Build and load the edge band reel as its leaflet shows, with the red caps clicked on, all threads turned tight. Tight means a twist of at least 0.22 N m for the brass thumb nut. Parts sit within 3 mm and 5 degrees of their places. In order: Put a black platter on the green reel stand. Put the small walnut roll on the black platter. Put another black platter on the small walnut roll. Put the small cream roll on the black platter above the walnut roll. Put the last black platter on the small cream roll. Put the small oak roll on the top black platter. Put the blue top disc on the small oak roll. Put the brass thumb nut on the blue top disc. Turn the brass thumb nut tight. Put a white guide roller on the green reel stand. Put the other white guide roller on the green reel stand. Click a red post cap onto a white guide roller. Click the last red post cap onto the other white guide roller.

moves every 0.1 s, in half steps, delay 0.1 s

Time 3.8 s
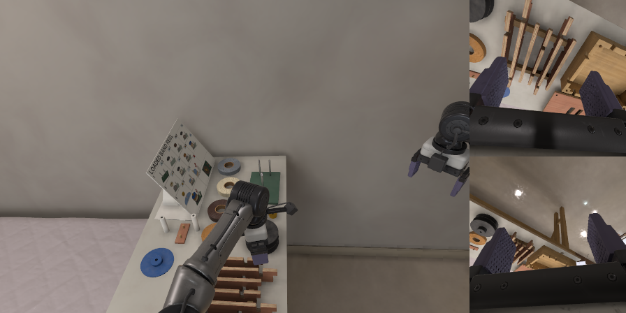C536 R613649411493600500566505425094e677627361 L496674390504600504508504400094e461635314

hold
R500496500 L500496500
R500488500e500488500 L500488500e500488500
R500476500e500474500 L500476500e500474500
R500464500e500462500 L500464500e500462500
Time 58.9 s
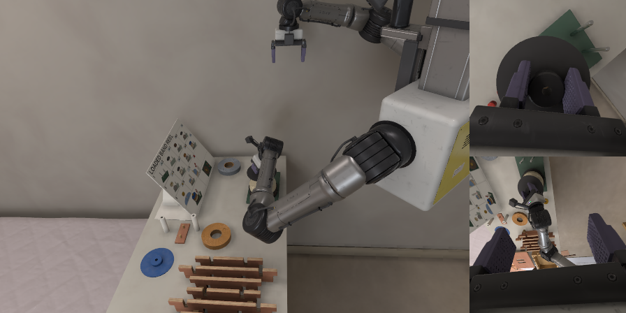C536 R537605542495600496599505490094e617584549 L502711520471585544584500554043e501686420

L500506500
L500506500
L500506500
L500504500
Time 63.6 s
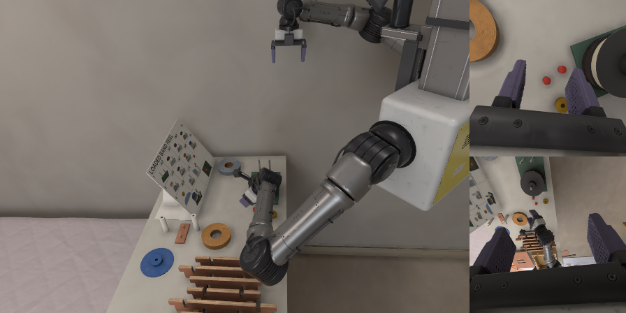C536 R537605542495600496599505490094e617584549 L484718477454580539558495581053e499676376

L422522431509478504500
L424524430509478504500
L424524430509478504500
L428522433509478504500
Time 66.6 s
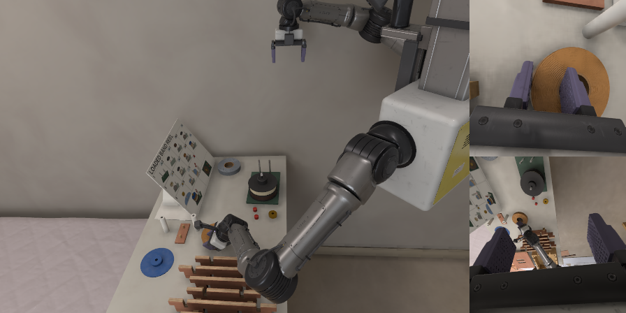C536 R537605542495600496599505490094e617584549 L447740450438572531529485594036e503673366

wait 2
L500498500
L501492502
L503482505500502500500
L510466517500506500500
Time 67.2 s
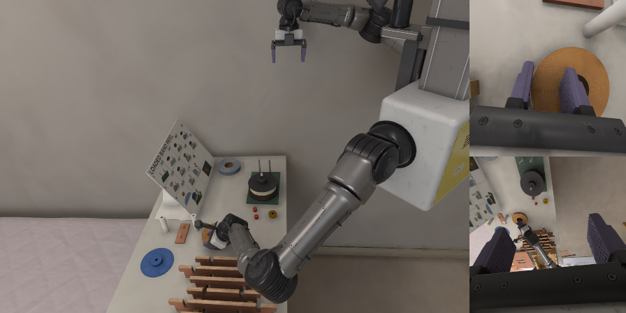C536 R537605542495600496599505490094e617584549 L447738451438573530530486594036e502672366

L520452532500510500500
L535442549500516500500
L545438564499522498500
L549436571501524497500e484492521
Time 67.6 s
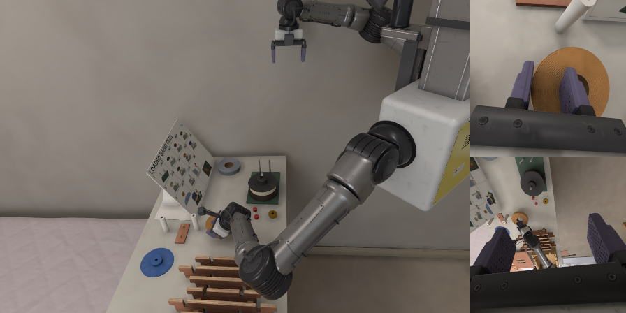C536 R537605542495600496599505490094e617584549 L454727460442573537540486591036e498668367

L550436573501524497500e486500524
L553438573499524498500
L553438573499524498500
L551436574501526497500
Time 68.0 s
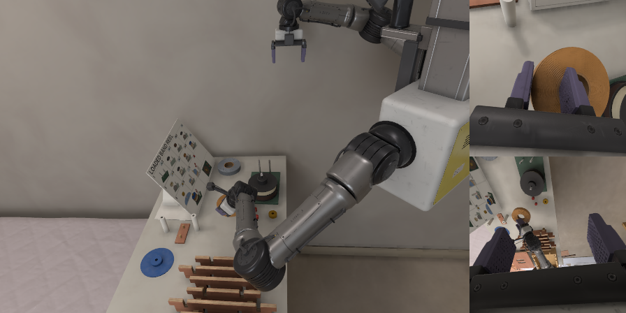C536 R537605542495600496599505490094e617584549 L465714476451574545555487582036e495669374

L551440574502526499500
L554454575502524499500
L559472579502524499500
L562490585503524501500
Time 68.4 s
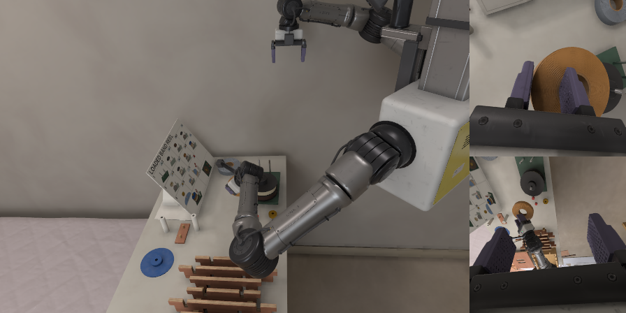C536 R537605542495600496599505490094e617584549 L477704492460574554569486571036e493672385

L563504586503524501500e514546570
L561512583503524501500e519544570
L556514574503522501500
L540510555503516501500
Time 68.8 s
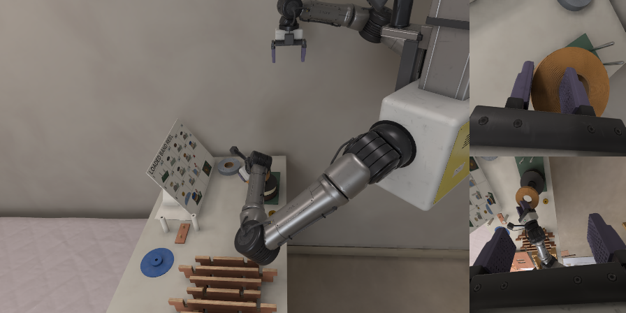C536 R537605542495600496599505490094e617584549 L490706509469573561581486557036e496681400

L525506536502510499500
L512502516502504499500
hold
hold
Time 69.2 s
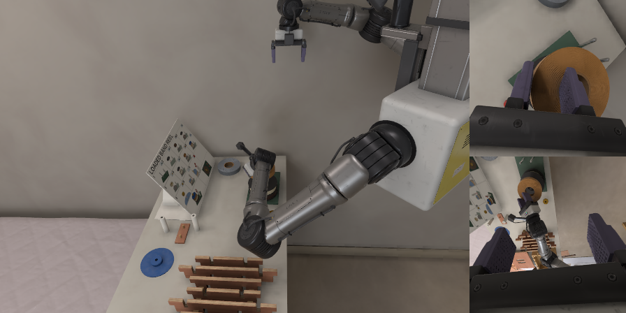C536 R537605542495600496599505490094e617584549 L493707514472573563583486554036e497682404

hold
L500516500
L500532500
L502542499500500500500
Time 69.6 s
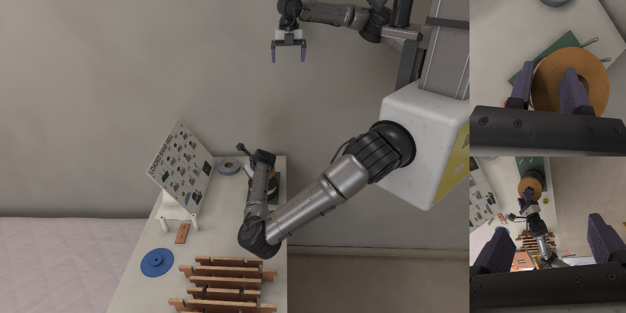C536 R537605542495600496599505490094e617584549 L493710514472573563583485554036e498684404

L502538499
L503526501
L500514500
L500510500
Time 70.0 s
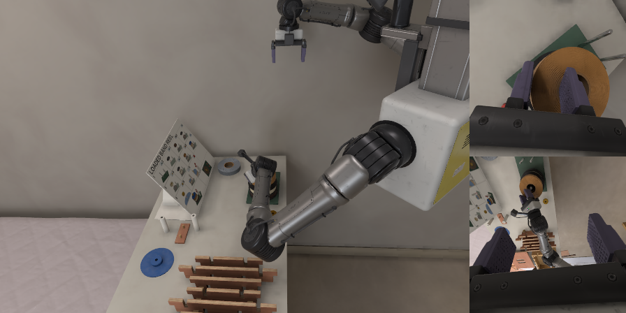C536 R537605542495600496599505490094e617584549 L494717514472572563583486554036e500685404

L500510500
L500512500
L500510500500500500500
hold
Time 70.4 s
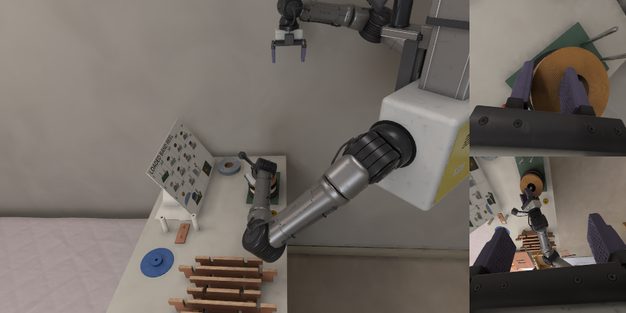C536 R537605542495600496599505490094e617584549 L494719514472573563583486554036e500686404

hold
hold
L498500501500500500510
L498500501500500500509
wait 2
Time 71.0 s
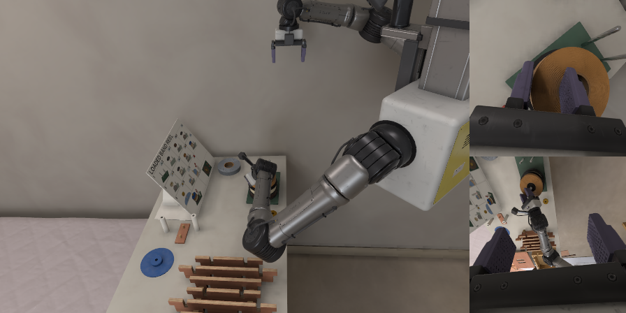C536 R537605542495600496599505490094e617584549 L493719514471573563583486554036e500686404

hold
hold
L503496496
L505488493
L511478482
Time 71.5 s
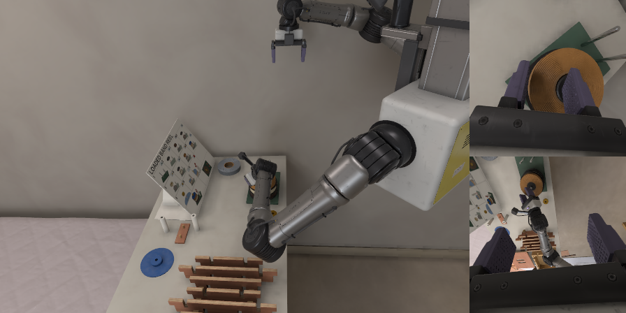C536 R537605542495600496599505490094e617584549 L494719514472572563583486554045e500686403

L519470469e498494471
L523472464
L521480468
L513486481
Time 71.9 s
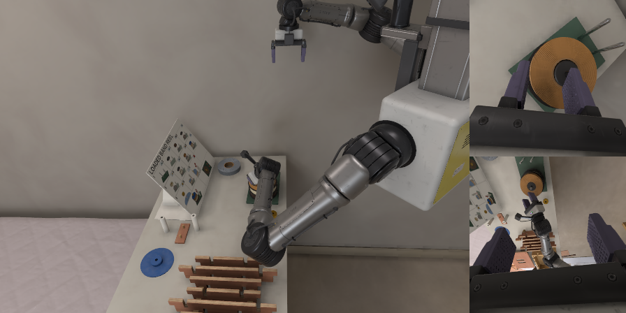C536 R537605542495600496599505490094e617584549 L498713507472573563583486554045e499684397

L505494493
hold
hold
L488500491500498500521
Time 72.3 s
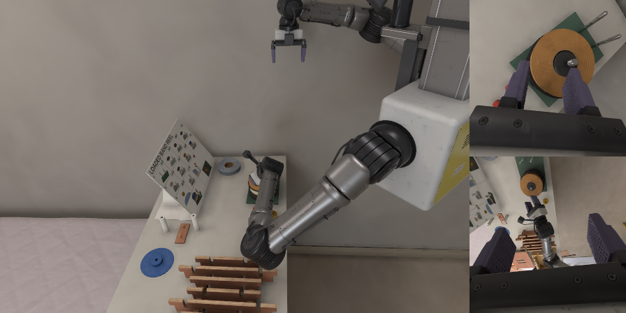C536 R537605542495600496599505490094e617584549 L499712506472573563583486554045e499684396

L470500480497496499500
L447500463495492498500
L429500451495486498500
L415502440495484498500
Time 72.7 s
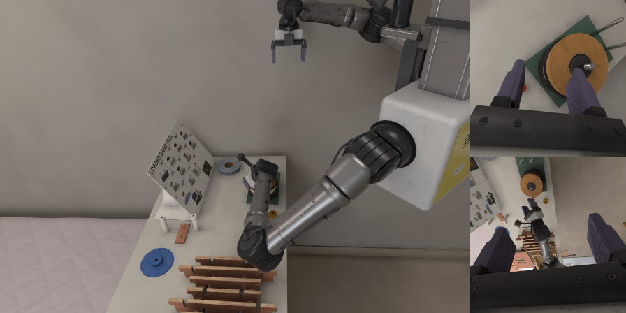C536 R537605542495600496599505490094e617584549 L489712499468574559580487559063e496678390

L411502436494484497500e483456450
L408500435494482497500e485456453
L408500435495482498500e486456459
L408504435493482499500
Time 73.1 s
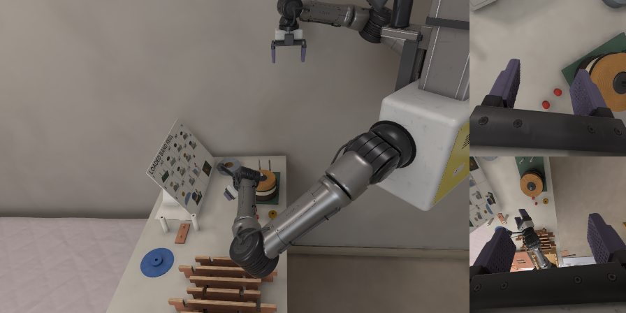C536 R537605542495600496599505490094e617584549 L472712487464577552572488568066e493671382

L408508435492482498500
L409512437494482497500
L411518436495482498500
L413522435496484500500
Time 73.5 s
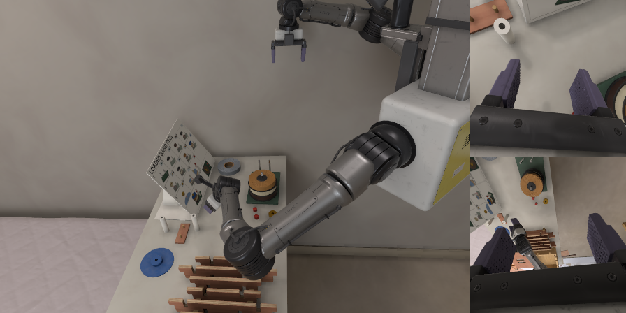C536 R537605542495600496599505490094e617584549 L450715471458580542561491579066e490661375

L411524436494484501500
L409524437494482501500
L412524437496480500500
L414526436496482500500e501508506
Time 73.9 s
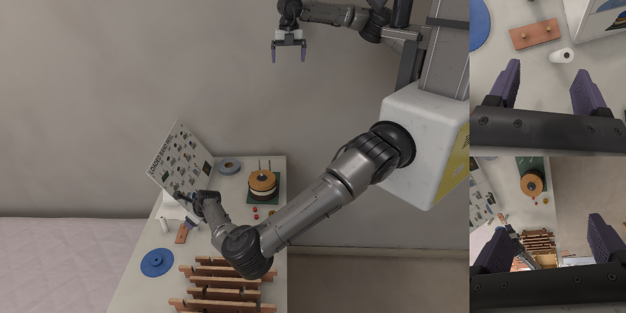C536 R537605542495600496599505490094e617584549 L433719459454582535552494585066e490658374

L412526437494482501500
L412526437494482501500
L412524437497482502500
L415522440497482502500
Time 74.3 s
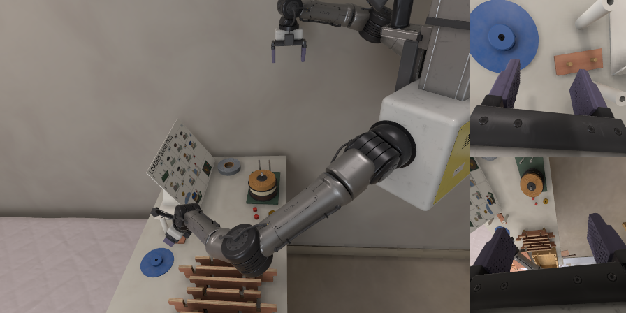C536 R537605542495600496599505490094e617584549 L412725444449583524539497592066e489661378

L424520447494484501500
L443516461496488500500
L463510475498492501500
L483506487498496501500
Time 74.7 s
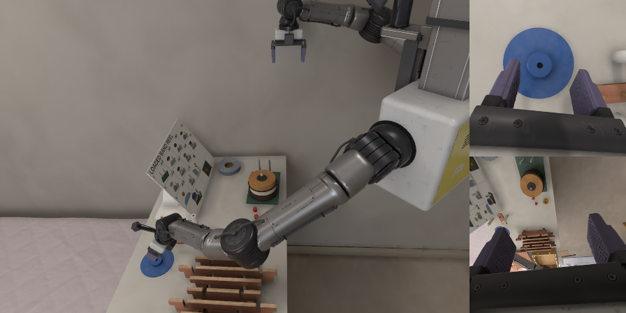C536 R537605542495600496599505490094e617584549 L399729435447583517530499595066e488663385

hold
hold
hold
L495512503
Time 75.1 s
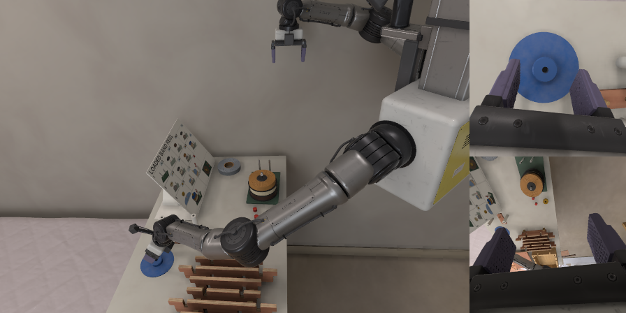C536 R537605542495600496599505490094e617584549 L398729434447583517530500595066e488664386

L489526504
L483538510
L480544509
L485542506
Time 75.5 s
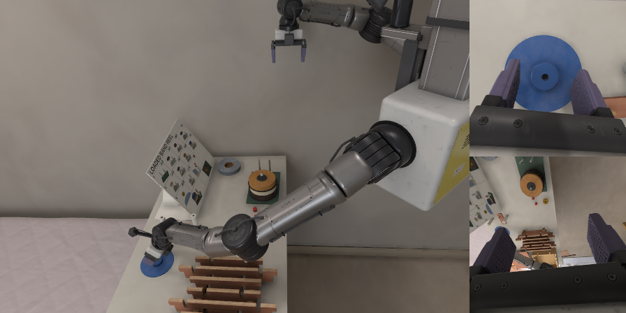C536 R537605542495600496599505490094e617584549 L395735436447583517530500595066e488667392

L493532504
L498520501
L500512500
L499506498
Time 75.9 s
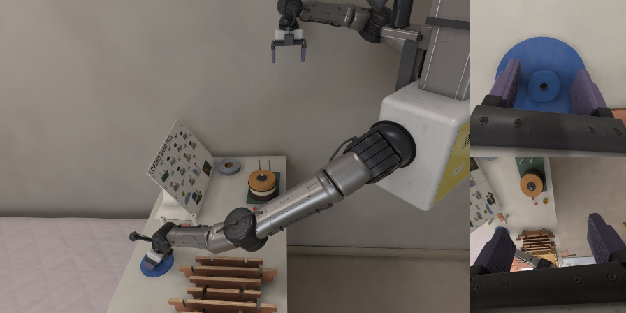C536 R537605542495600496599505490094e617584549 L394741436447583517530500595066e489670402

hold
hold
L500500500500500500463
hold
hold
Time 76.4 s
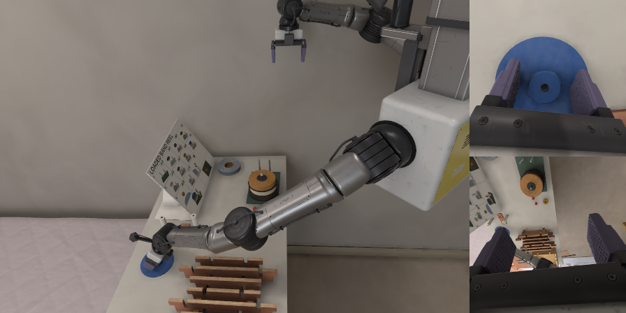C536 R537605542495600496599505490094e617584549 L394742436447583517530500595066e489670402

hold
hold
hold
hold
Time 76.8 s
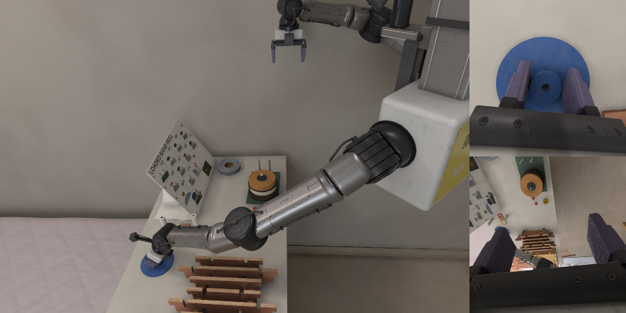C536 R537605542495600496599505490094e617584549 L394742436447583517530500595043e489670402

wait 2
L501494502
L505482504
L515466510500504500500
L527452519500508500500
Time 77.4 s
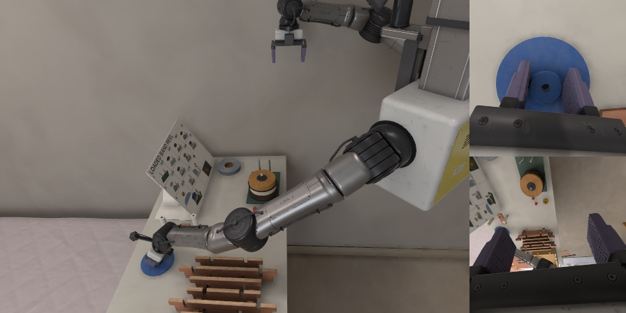C536 R537605542495600496599505490094e617584549 L395739437447583517530500595043e488669397

L545440534499510498500
L559432547499512498500
L566430552499514498500
L566432552501516497500
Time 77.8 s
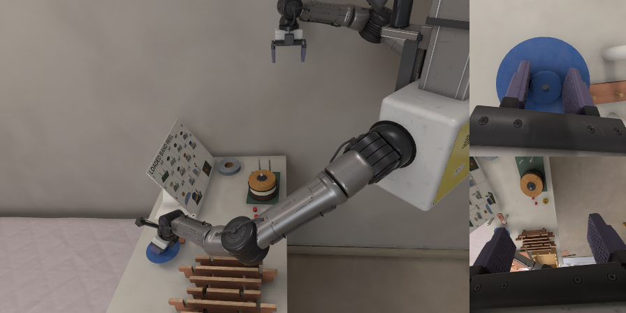C536 R537605542495600496599505490094e617584549 L405726445448583520537501593043e488662384

L567430554501516497500
L566430552501516497500
L567434554499516498500
L569444557499516498500
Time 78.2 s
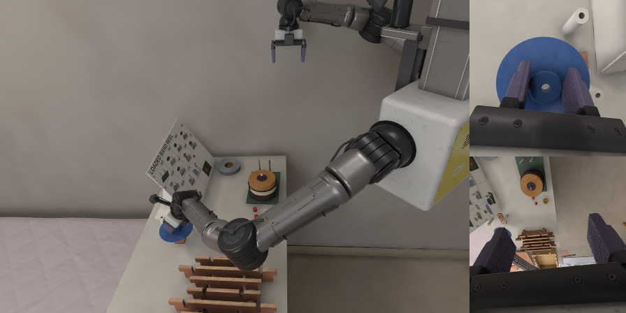C536 R537605542495600496599505490094e617584549 L419712456452584526548500588043e487655378

L577460562499514498500
L580476565501514497500
L584488567502516499500
L587496568500516500500
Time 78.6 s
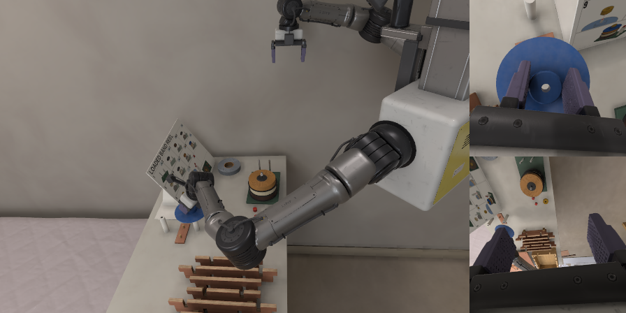C536 R537605542495600496599505490094e617584549 L436704469456584530557500582043e487656380

L587500568500516500500e505538534
L587500568502516499500
L587500568502514499500
L587500568500514500500
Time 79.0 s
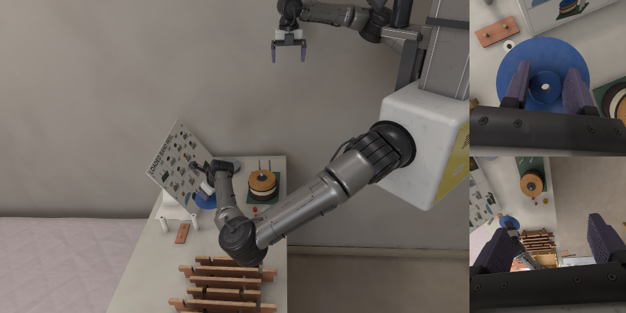C536 R537605542495600496599505490094e617584549 L454704483459584536566500575043e488664387

L587500568500516500500
L587502568500516500500
L587506568502514499500
L587510568503514501500
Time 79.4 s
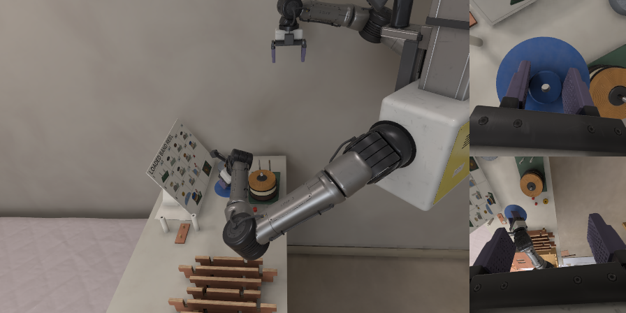C536 R537605542495600496599505490094e617584549 L473705497463584540574500568043e490672399

L586512566501516502500
L586514566501516502500e526542566
L579514563503514501500
L574514557502512499500
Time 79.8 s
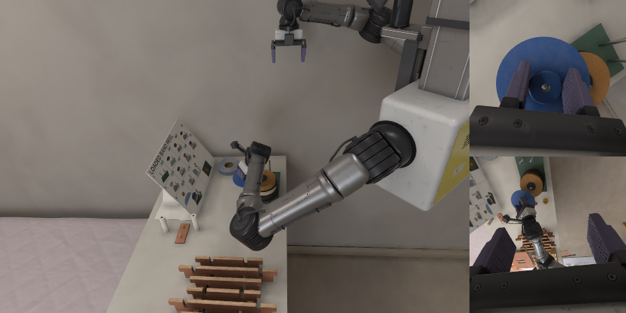C536 R537605542495600496599505490094e617584549 L491707512467583545581500559043e495680412

L556508542500510500500
L536506528
L517502513500504500500
hold
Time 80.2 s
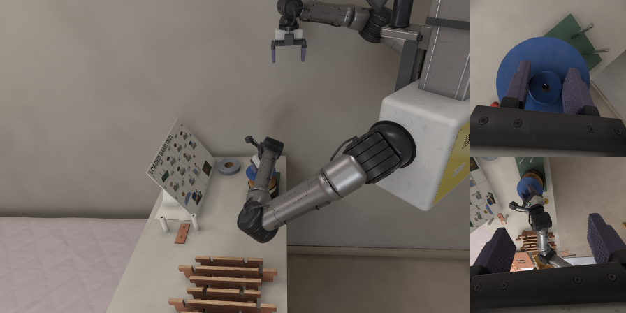C536 R537605542495600496599505490094e617584549 L502709520470583547584500554043e497683419

hold
hold
L499506498
L499510498
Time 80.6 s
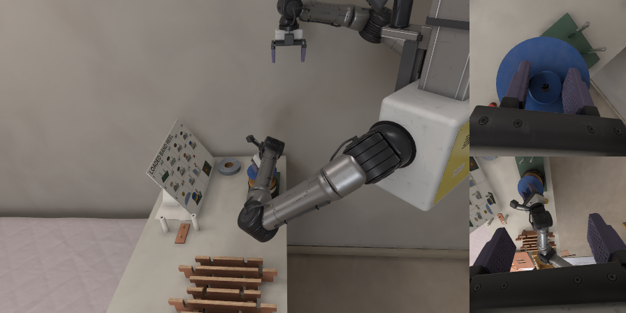C536 R537605542495600496599505490094e617584549 L502709520470583547584500554043e497683419

L497510499
L498506501
L500506500
L502506499
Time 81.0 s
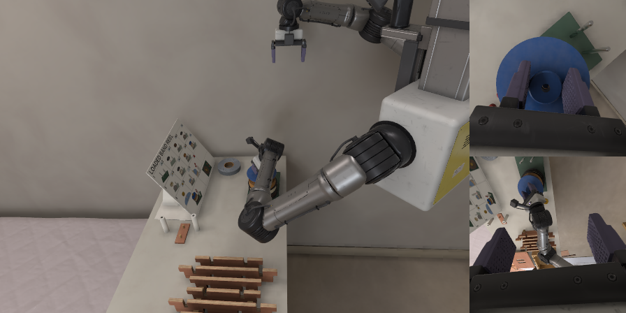C536 R537605542495600496599505490094e617584549 L502711520470583547584500554043e498683419

L500506500
L500504500
L500502500
hold
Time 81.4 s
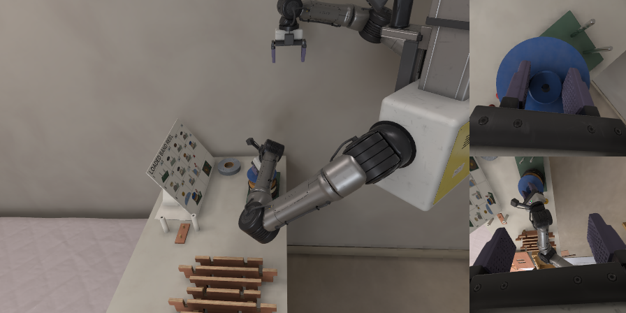C536 R537605542495600496599505490094e617584549 L502712520470583547584500554043e498683419

hold
L500506500
L500514500
L500522500
L500526500
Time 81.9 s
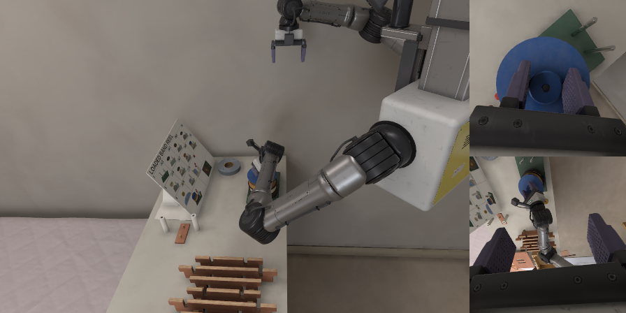C536 R537605542495600496599505490094e617584549 L502714520470583547584500554043e498684419

L500522500501498502500
L500512500
L500506500500500500500
hold
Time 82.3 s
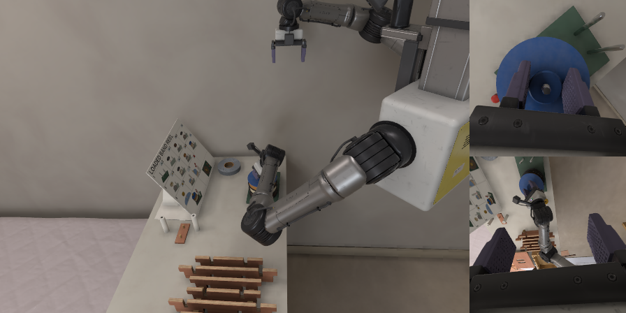C536 R537605542495600496599505490094e617584549 L502718520469583547584500554043e499685418

hold
L499502498500500500513
hold
hold
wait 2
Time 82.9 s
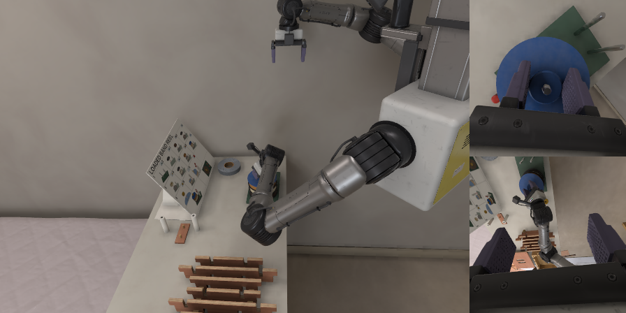C536 R537605542495600496599505490094e617584549 L502718520470583547584500554047e499685418

hold
L502494499
L504486495
L509476483499498498500
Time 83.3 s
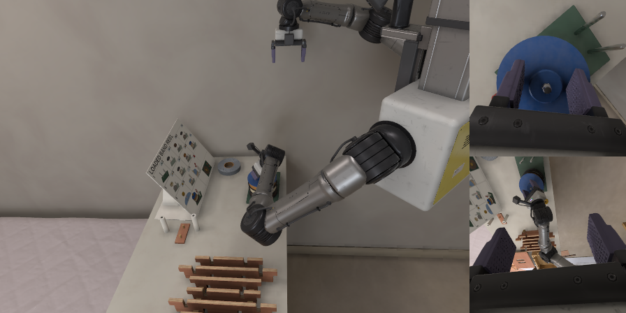C536 R537605542495600496599505490094e617584549 L502717519470583547584500554056e499685418

L514468467498494497500e495496480
L517470445494488494500e497498467
L519482425491480489500
L522496412489474485500
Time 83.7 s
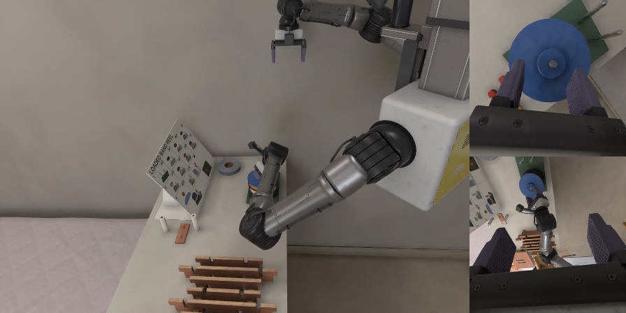C536 R537605542495600496599505490094e617584549 L505711508470586542579498561056e498684411

L522508405487470485500
L520526413487468485500
L517548424485468486500
L512566440486468487500
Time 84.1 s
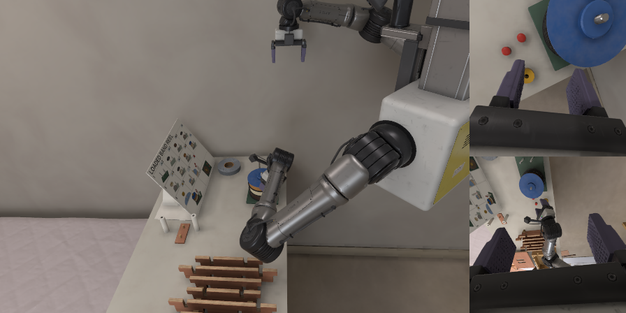C536 R537605542495600496599505490094e617584549 L509716490472592527563497578056e499685400

L511576455486470487500
L509570467490474490500e528528484
L506550478492482493500
L504530486494490497500
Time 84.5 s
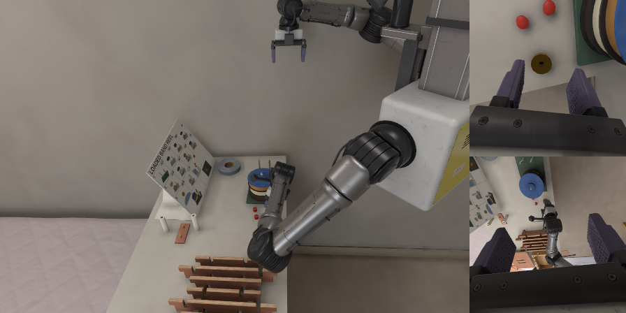C536 R537605542495600496599505490094e617584549 L511730482475596514547499588056e504690396

L500510496497496499500
L499502498
hold
hold
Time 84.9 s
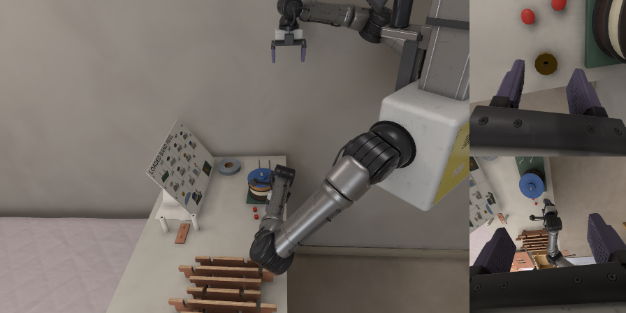C536 R537605542495600496599505490094e617584549 L511732481475596512546500589056e505690396

L498508501497500495503
L498516501495500487500
L498524501490500478500
L500530500487500473500
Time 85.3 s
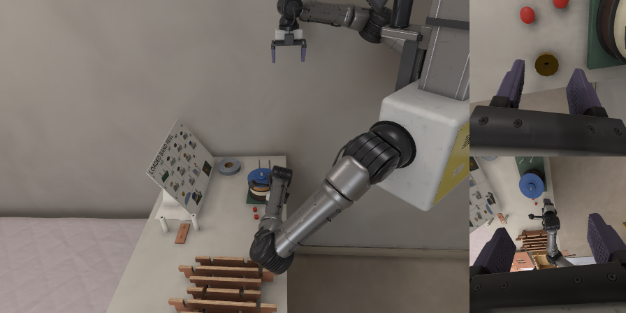C536 R537605542495600496599505490094e617584549 L511735481484598508546500589056e505690397

L498534501487500473500
L497532499488500479500
L499528498493500488500
L502524499497500495500
